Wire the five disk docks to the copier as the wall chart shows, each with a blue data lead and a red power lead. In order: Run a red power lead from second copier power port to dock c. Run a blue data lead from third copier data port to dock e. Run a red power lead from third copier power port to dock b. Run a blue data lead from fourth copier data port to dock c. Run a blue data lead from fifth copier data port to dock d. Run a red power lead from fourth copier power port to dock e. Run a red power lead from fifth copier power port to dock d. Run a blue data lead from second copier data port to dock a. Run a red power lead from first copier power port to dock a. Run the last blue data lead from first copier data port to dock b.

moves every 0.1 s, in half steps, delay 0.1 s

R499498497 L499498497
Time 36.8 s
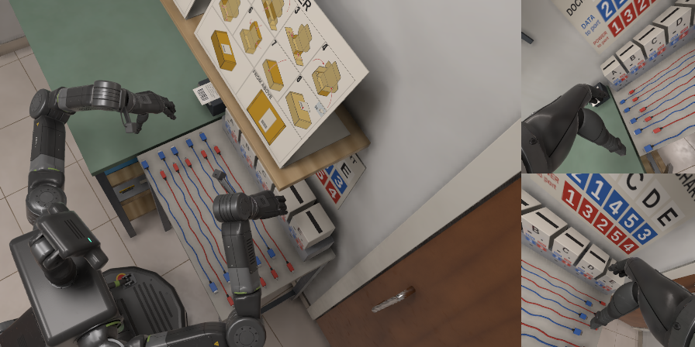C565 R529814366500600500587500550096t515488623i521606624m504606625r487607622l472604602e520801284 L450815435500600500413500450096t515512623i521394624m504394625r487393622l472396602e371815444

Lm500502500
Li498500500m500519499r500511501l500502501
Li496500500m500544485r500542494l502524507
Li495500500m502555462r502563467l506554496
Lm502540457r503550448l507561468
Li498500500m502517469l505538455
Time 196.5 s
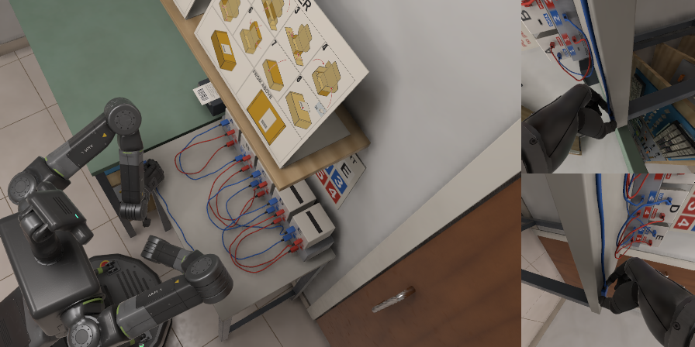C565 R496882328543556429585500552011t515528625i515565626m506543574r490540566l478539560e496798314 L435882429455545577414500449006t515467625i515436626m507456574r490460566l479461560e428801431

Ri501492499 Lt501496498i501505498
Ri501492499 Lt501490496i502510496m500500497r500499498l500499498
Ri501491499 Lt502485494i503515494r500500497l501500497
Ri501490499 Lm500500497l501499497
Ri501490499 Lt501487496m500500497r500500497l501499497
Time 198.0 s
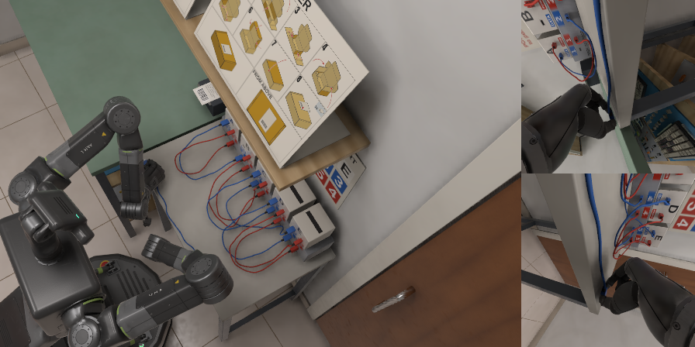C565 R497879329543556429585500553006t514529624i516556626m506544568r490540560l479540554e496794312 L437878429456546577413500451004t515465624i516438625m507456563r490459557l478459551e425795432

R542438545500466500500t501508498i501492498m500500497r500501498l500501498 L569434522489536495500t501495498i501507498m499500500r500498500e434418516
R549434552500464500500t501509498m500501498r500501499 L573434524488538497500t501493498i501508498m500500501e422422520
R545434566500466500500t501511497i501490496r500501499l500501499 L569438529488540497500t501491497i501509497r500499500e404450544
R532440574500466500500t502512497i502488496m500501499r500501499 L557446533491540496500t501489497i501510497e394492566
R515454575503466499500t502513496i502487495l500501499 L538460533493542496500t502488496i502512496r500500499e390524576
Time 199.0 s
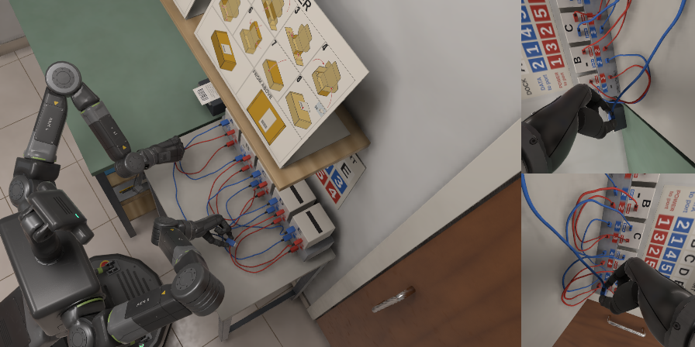C565 R507857362575556465541501591006t515529625i517557626m506545563r489543556l478542551e492780304 L461858442512556582401500514004t516466624i515438626m507455562r490457556l478459551e378793455

R469482597502462501500t502514496i502486495e518540517 L509484533500542500500e382572525
R469482597502462501500t502515495i502485494e517540518 L508486532498542499500e390568513
R470482595503462499500t502516495i502484494 L506488531500542500500e405560506
R470482595503462499500 L507490529500542500500e421552500
R472482597500460500500 L507492529500542500500e438540495
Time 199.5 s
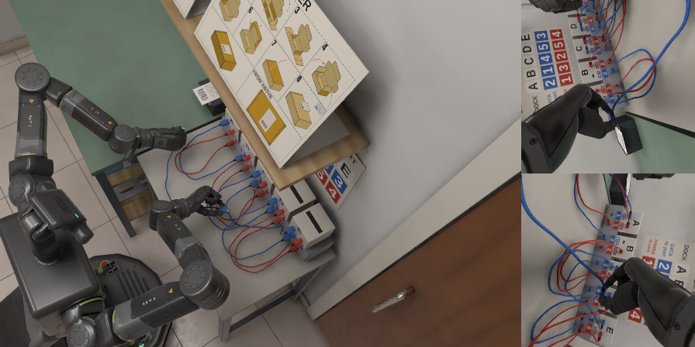C565 R500853388582556491511500599006t515529624i516557626m506545562r489543556l478542551e493786309 L465854450539556573412499548004t515466624i515438626m507455562r490457556l478459551e355808458

R471484594500460500500 L508496527498542499500e456530495
R476484583502464501500 L511500527498540499500e471514493
R480486566502468501500e496504514 L516504527498536499500e492496497
R486490553502472501500e501510510 L520512528501530498500e513482499
R493494543502476501500 L527524528501522498500t501490497i502510497e526488505
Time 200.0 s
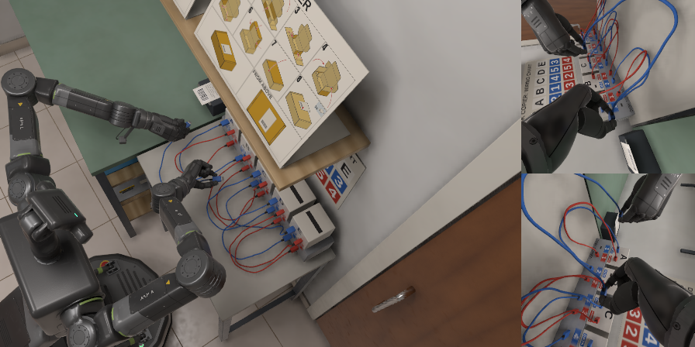C565 R494850410581556515481501598006t515530624i516557626m506545562r489543556l478542551e492787315 L468855457560557556432500573004t515466624i515438626m507455562r490457556l478459551e349810457

R499496538502480501500 L530538527501518498500t500494498i501506498e532504509
R501496534502482501500t502514496i502486495r500500499e500506507 L531546525500516500500m500500501r500500501e534530511
R516500544500478500500t502509498i502491497e504516508 L541548510503516495500m500500502l500500501
R541508558500474500500t501508499i501492498m500500501r501500500 L558554486507518490500
R558516560500474500500t501509498i501491497m500500502r500500501l501499501e506530516 L573550469510516485500t501492498i501507498e535542509
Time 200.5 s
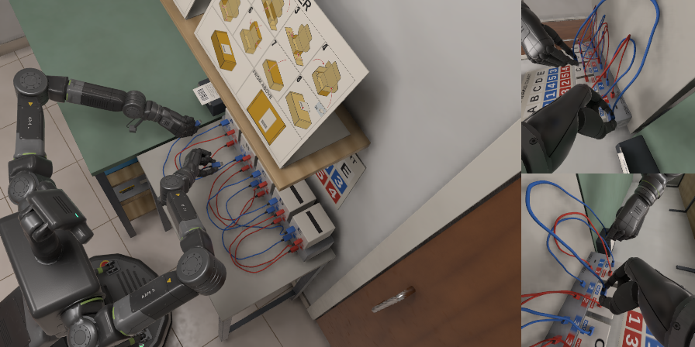C565 R495850421577556530463501593007t515529624i516557626m506545562r490543556l478542551e492791317 L478866462569555547444501583005t515467624i515438625m507455564r490457557l478459552e359817460

R562516551502476501500t501511497i501490496m500500501e502524516 L578538463510512485500e569554505
R555510537503482499500t501512497i502488496e498516518 L571524473509506489500e562548500
R546506525t501513496i502487495m500500499r500501499l500501499 L555518489t501491498i501509498e552544498
R529500514t502514496i503485495 L535506502502500497500t501490497i501510497m500500499r500500499e531528497
R511500505t502510498i502489497 Lt501493498i501507498e516516498
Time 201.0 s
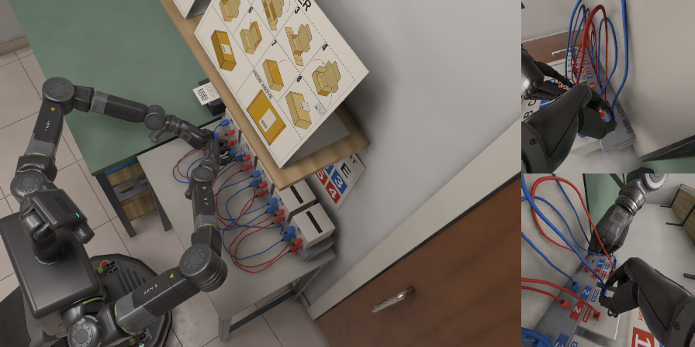C565 R509853433572556541450500587007t515530624i516557626m506545563r490543557l478542551e492794320 L495874457577546544450500587005t515467624i515438625m507455564r490457557l478459552e373827460

Rt501508498i501492498 L503498499m499500500r499500500
Rm500500501r500499501l501499501 Lr500500501
Rm500500502 Lm500500501
hold
hold
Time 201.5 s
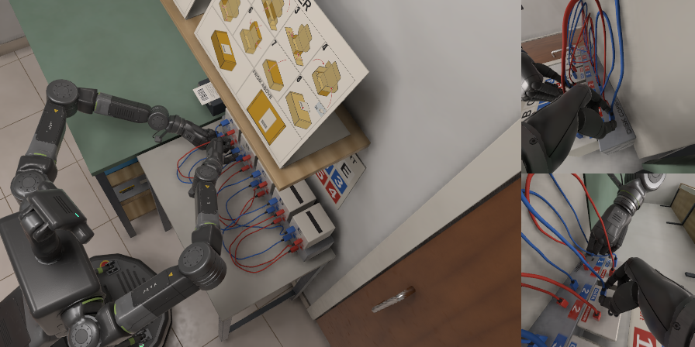C565 R509853433572556541450500587007t515529625i516558626m506545564r490542557l479541552e492794321 L496874457577545545450500587005t515467624i516438625m506455564r490458557l478459552e373828460

hold
R499498497 L501496496
hold
hold
hold
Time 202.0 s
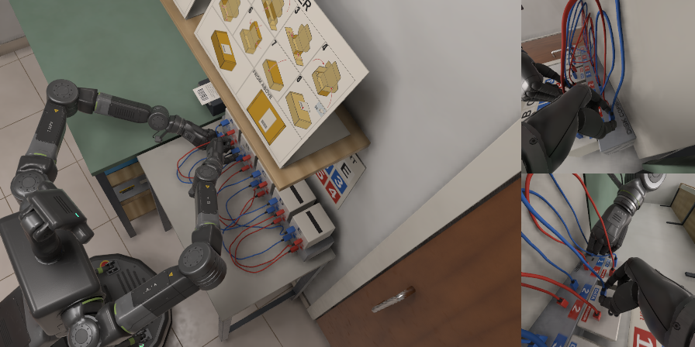C565 R510853433572556541450500587007t515529625i516558626m506545565r490542557l479541552e492795321 L496874457577546544450500587005t515467624i516438625m507455564r490457558l478459552e373828460

hold
hold
hold
hold
hold
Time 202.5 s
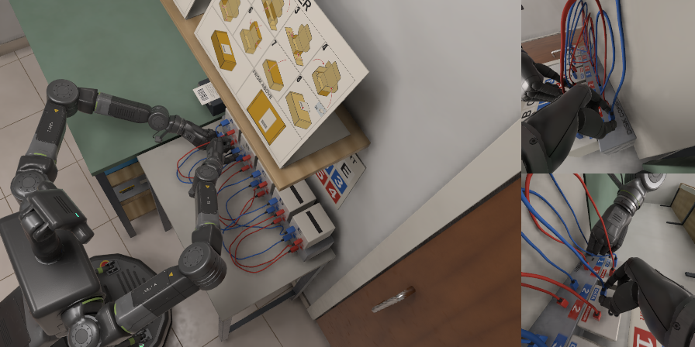C565 R510853433572556541450500587007t515529625i516558626m506545565r490542557l479541552e492795321 L496874457577546544450500587005t515467624i516438625m507455564r490457558l478459552e373828460

hold
hold
hold
hold
hold
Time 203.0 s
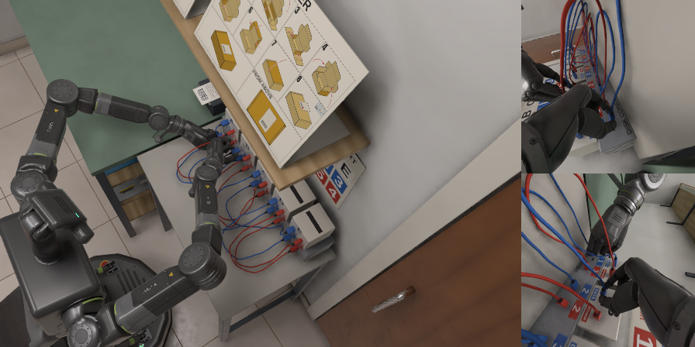C565 R510853433572556541450500587007t515529625i516558626m506545565r490542557l479541552e492794321 L496874457577546544450500587005t515467624i516438625m507455564r490457558l478459552e373828460

hold
hold
hold
hold
hold
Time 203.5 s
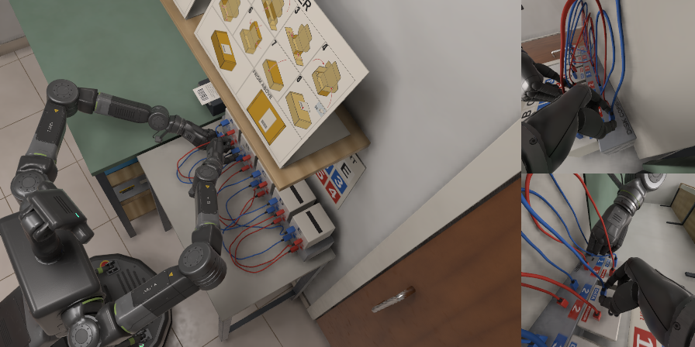C565 R510853433572556541450500587007t515529625i516558626m506545565r490542557l479541552e492794321 L496874457577546544450500587005t515467624i516438625m507455564r490457558l478459552e373828460

hold
hold
hold
hold
hold
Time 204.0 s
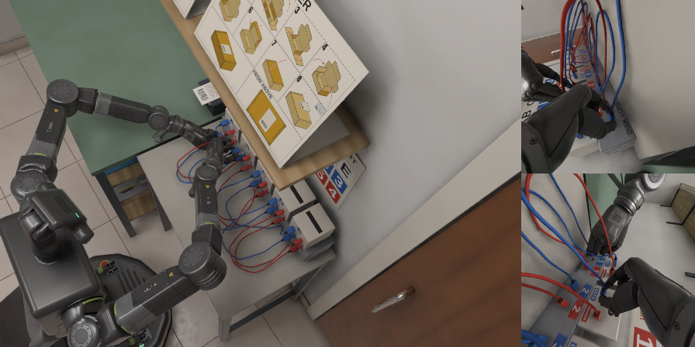C565 R510853433572556541450500587007t515529625i516558626m506545565r490542557l479541552e492794321 L496874457577546544450500587005t515467624i516438625m507455564r490457558l478459552e373828460

hold
hold
R502498501499498502500 L503494499498502503500
R507498504499494504500e497502508 L506490502494502508500
R508496506e497502505 L508490506493502507500
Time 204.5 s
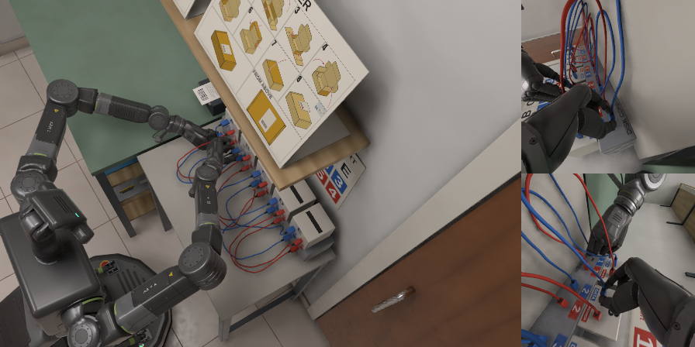C565 R510853434571556542450500586007t515529625i516558626m506545565r490542557l479541552e491794321 L496874457577547543451500587005t515467624i516438625m507455564r490457558l478459552e374828460

R508496506501496503500e501510506 L510490507494500506500t501492498i501507498m500500501
R507496504e497504508 L508494506t501490498i501509498m499500500
R508496503t499508498r500500501l500500501 L509494504t501489497i501510497m500500499r499500499
R509498501 L508496503t501487496i502512496l500500499
R509496501 L509496504t501486496i502514496
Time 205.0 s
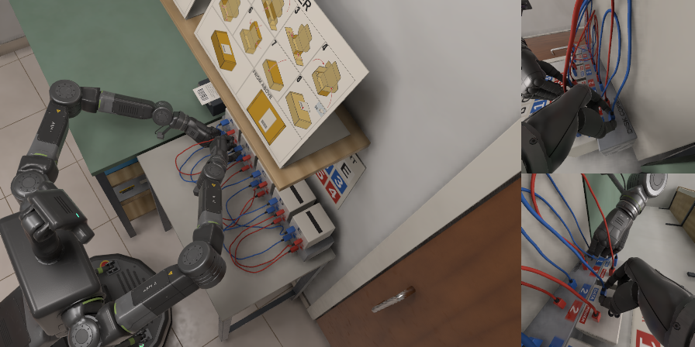C565 R512853436569558543447499585007t515529625i516558626m506545565r490542558l478541552e491795322 L498873459575551541451502587005t515467625i515438625m507455564r490458557l478459552e376828460

Rt500509498i501491497 L507496504t502484495i503515495r500499499
Rt500510497i502489496r500500499l500500499 Lm500500499
Rt500512497i502488496m500500499 Li502514495
Rt500514496i502487495m500500498r500501498
Rt501515496i502486495
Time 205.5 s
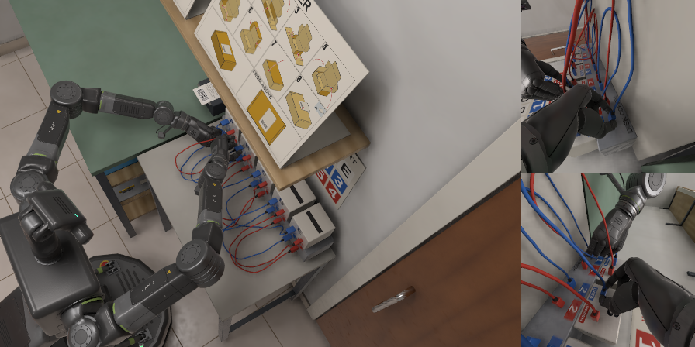C565 R512853436569558543447499585007t515529624i516557626m506545564r490542557l478541552e491794322 L499873459575551541451501587004t515467625i516439625m507455563r490457556l478459551e377828460

Rt501517495i503485494l500501499
hold
L502494501
Ri502485495 L498494499
L493494496
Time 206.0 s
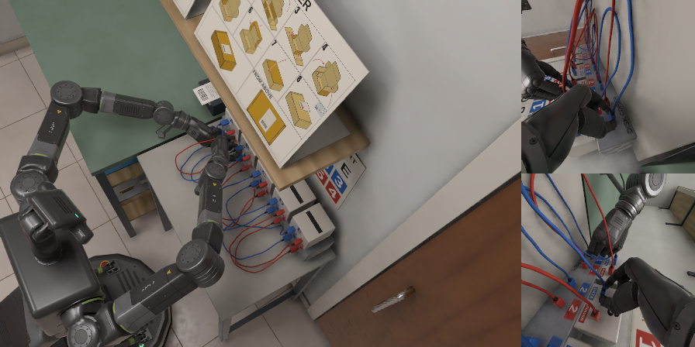C565 R512853436569558543447499585006t515530624i517557626m506545563r490543556l478542551e491794322 L499873459575551541451502587004t515467625i516439625m507455563r490457556l478459551e377828460

L490496493
L490496493e494490501
hold
hold
Lt501485495i502513496
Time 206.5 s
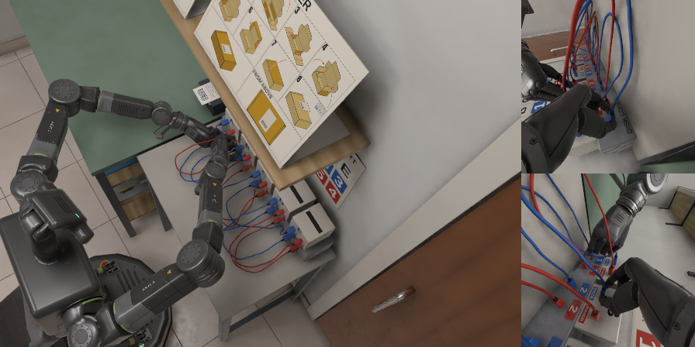C565 R512853436569558543447499585006t515530624i517557626m506545563r490543556l478542551e491794322 L497873458575551542451502587004t515467625i516439625m507455563r490457556l478459551e375827460

Lt501484495i502514496
L499496497499500502500
L503496499496504509500
L504494501491508518500t502484495
L506492499487510520500
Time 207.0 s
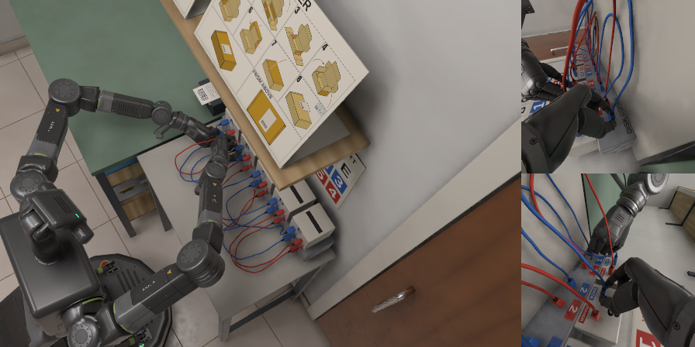C565 R512853436569558543447499585006t515530624i517557626m506545563r490543556l478542551e491794322 L497873458574554540452501588004t514466625i515439626m507455563r490457556l478459551e377826460

L506494499488508518500
L506494502491504513500
L506496502493502510500
Rt502515495 L507496504496502507500
L508498506
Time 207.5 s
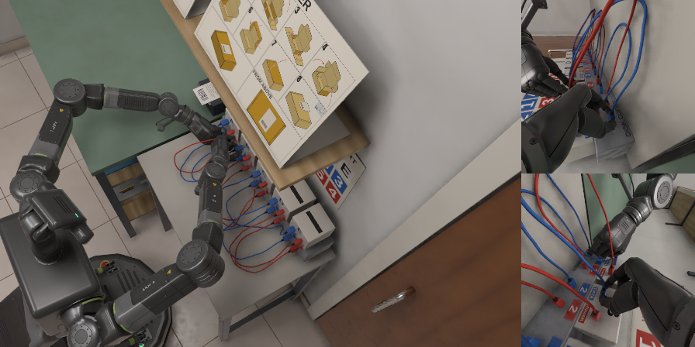C565 R512853436569558543447499585006t515530624i517558626m506545563r490543556l478542551e491795322 L498873458569566531457502590004t514466625i515439626m507455563r490457556l478459551e381825459

L510498507
L511498505
L509496504499498502500
hold
hold
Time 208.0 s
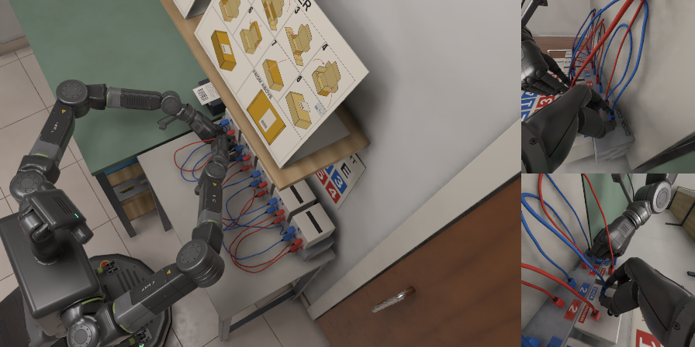C565 R512853436569558543447499585006t516530624i517558626m506545563r490543556l478542551e491795323 L499873459568566531457502590004t515466625i515439626m507455563r490457556l478459551e383826459

hold
R507502500t502522493i503477490 L508496506t502477491i504522491
R512502501t503527490i505472487e501508503 L512496511t503472488i505526488
R515504503e501510503 L516498513501500498500i505527488
R519502503e500510507 L517498514503498495500
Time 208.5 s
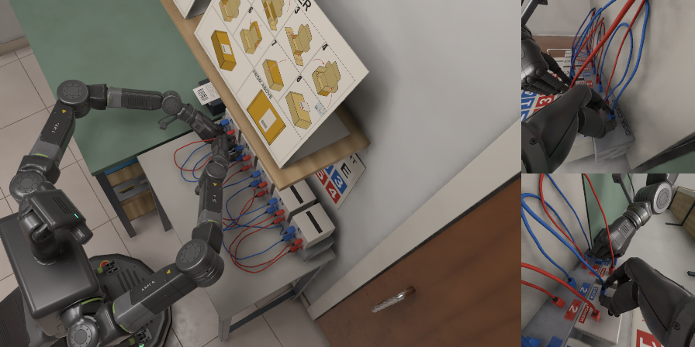C565 R513853436569558544447499585005t516531624i516557626m506545563r490543556l478542551e491795323 L500873460568566531457502590003t516466624i516439625m507455563r490457556l478459551e384826459

R522506503e500510507 L517500514503498492500
R525502502e500508507 L519500515503498492500
R525504502e501510506 L519500515503498492500
R523502501e498504506 L519498515504498493500
Re501506503 L519500515
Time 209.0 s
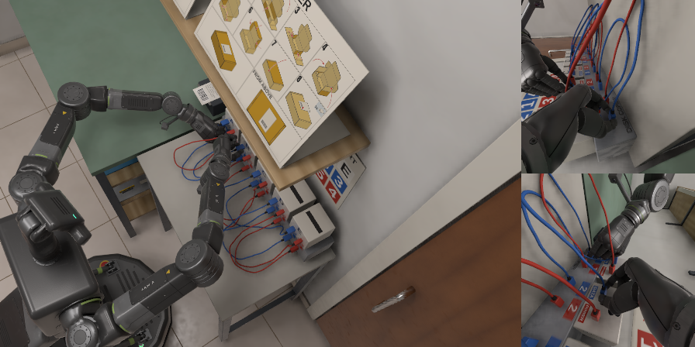C565 R514853437569558544447499585005t517531624i516557626m506545563r490543556l478542551e491797324 L501873461572561533458501591003t517465624i516439625m507455563r490457556l478459551e384829459

R521504502500502500500e503510502
R513504502e508516496 L512498508
R504502501t500527490i505473487e509516494 L503498502498498499500
R497502498e509514494 L498496496
R492500497 L494496491
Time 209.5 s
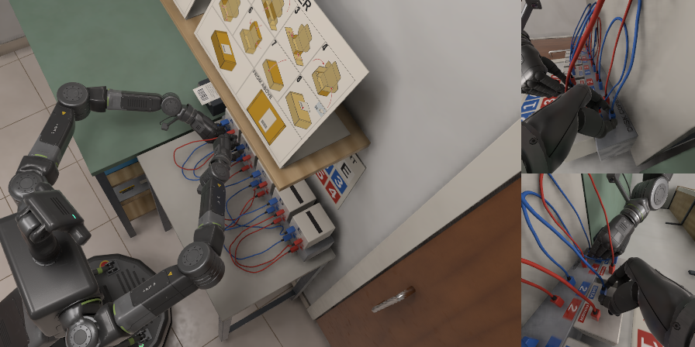C565 R514853437569558544447499585006t516530624i516557626m506545563r490543556l478542551e493799322 L501873461573560534457501590003t518465624i516439626m507455563r490457556l478459551e382828459

R492498497 L494496491
hold
hold
hold
R493498496t501515496i502486495 Lt502476490i504524490m500500501
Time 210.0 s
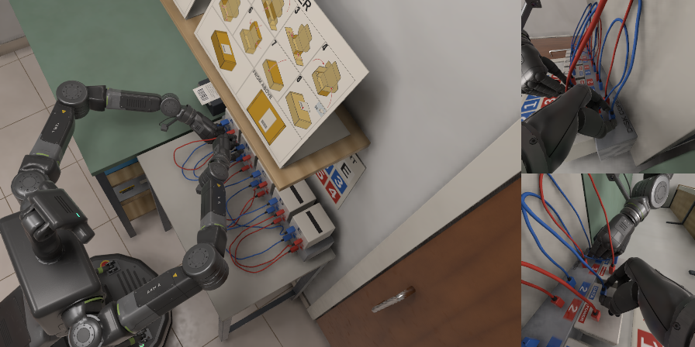C565 R514853437569558543448499585006t515530624i517557626m506545563r490543556l478542551e493800321 L501873460573560534457501590003t516466624i516439625m507455563r490457556l478459551e381828459

Rt501500500i500499500 L496494492t500490496i501511496m500501504r500502504l500501501
R491498496t500499500i500501500 L494494491t499507500i500495500m499501509r500504505l501502506
R489498495t500499500i500501500 L489494491t499512500i500489500m499501506r500502505l500502505
R480498487t501499499i500502499 L475494483502500497500t499512500i500488500m500500504l500501504
R468496479499500497500t501499500i500503500 L459488478505500496500i500492500m500500502r500500502l500500503e461486505
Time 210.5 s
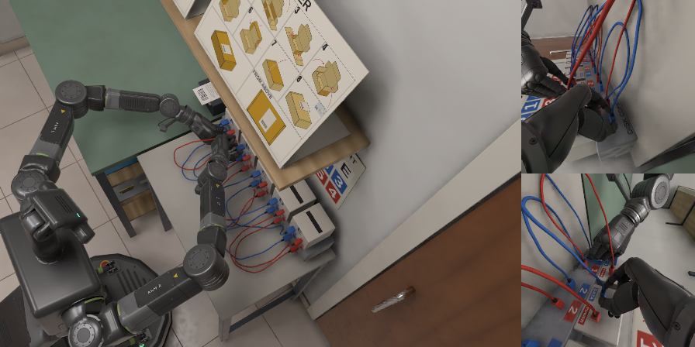C565 R512853436569558543447499585010t515526625i517558626m506545563r490543556l478542551e494800320 L499873459573559534457501590018t515476624i516430625m506457570r490460562l478461557e379827460

R452492468t501494500i499511500m500498503r500498503l501498502 L442470468506498494500t500502500i499498500m500500502r500500502l501500504e441466506
R439484457501502496500t500492500i499513500m500497505r500497504l500499502 L431446463505496496500m500500504r500500502
R432476447t500495500i499510499m500499507r500498507l500499504 L426426460502492497500i500501500m500500502r500500502l500500501
R428468442501504498500t499500500m500500506l500499503 L426412463500492500500m500499502r500500502
R430460439500508500500t500502500i499501500m500501506r500500504l501498504 L426406467500490500500
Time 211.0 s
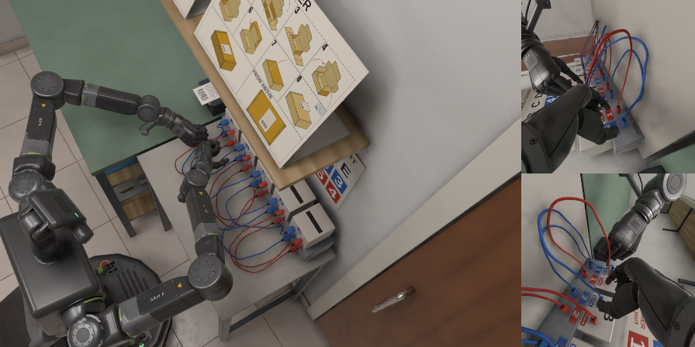C565 R497849426571556543448500586022t515520624i516572625m506543570r490540563l478540555e497800313 L483859451573556539453500588021t515478624i515428625m506457574r490460565l478461560e362815460

R437456439500510500500l501499503e498462477 L427408473499488502500e422468487
R448452444500512500500r500500502l501499503 L431414478499488502500e427486483
R460450452500512500500 L435420483499488502500e435498483
R471460461499510502500l500500502 L447436489500490500500
R481468471500508500500 L461452493500492500500
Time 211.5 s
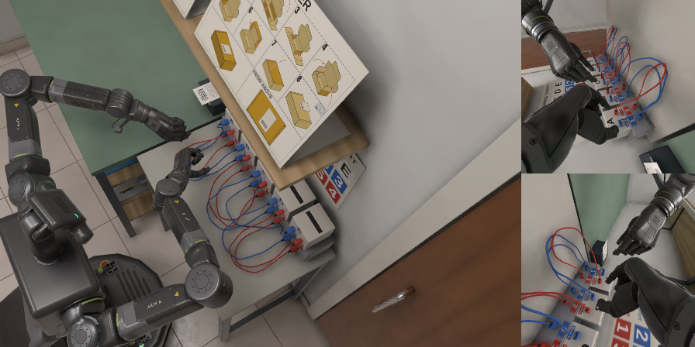C565 R485839414574556537456500590021t515522624i515572626m506543574r490540566l479539559e496791307 L466840447569556546445500583021t515478624i515428625m506456574r490460566l478461560e344812456

R489482483 L479474496
hold
R499498497
L501498498500498500500
hold
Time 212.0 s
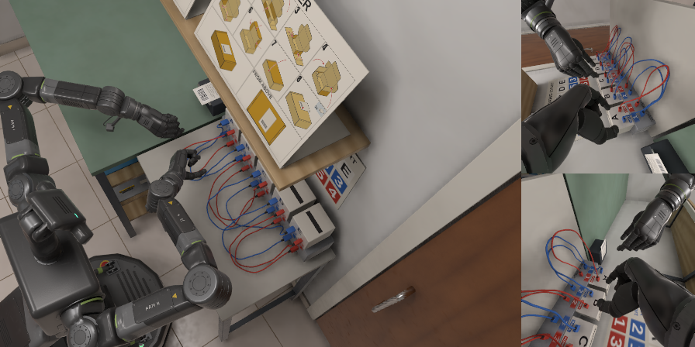C565 R484837412575556535458500591021t515522624i515572626m506543574r490540566l479539560e496789307 L463837447568556547443500582021t515478624i515428625m506456574r490460566l478461560e342813456

hold
hold
hold
hold
hold
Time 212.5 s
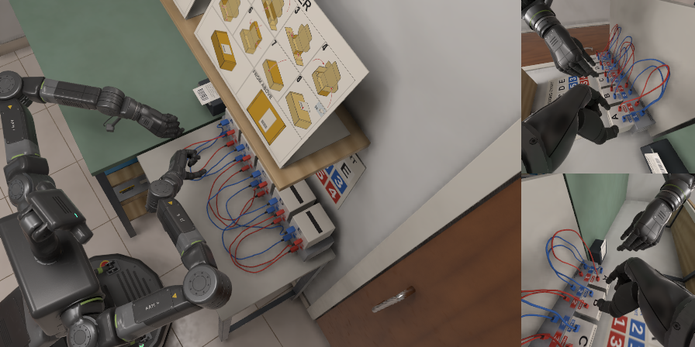C565 R484837412575556535458500591021t515522624i515572626m506543574r490540566l479539560e496789307 L463837447568556548443500582021t515478624i515428625m506456574r490460566l478461560e342813456

hold
hold
hold
hold
hold
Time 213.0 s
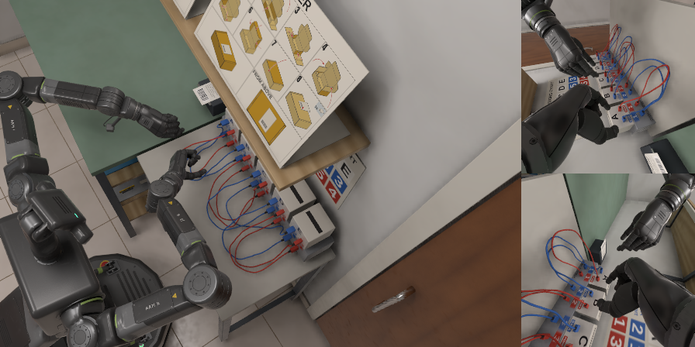C565 R484837412575556535458500591021t515522624i515572626m506543574r490540566l479539560e496789307 L463837447568556548443500582021t515478624i515428625m506456574r490460566l478461560e342813456

done
